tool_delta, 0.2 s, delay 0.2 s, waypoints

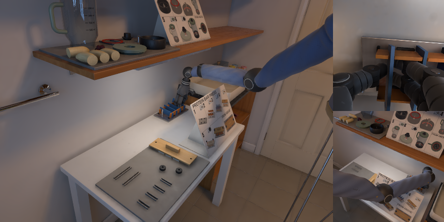R 144 688 1432, -11 99 11, -61 2 -79, 0, tips 0 -12 175, 15 11 179, -15 10 178. Base. Camera 732, 3 46 89, 100 -6 0

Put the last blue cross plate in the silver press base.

R499504500490500500501t500510496i500490495m500492497 B500500500
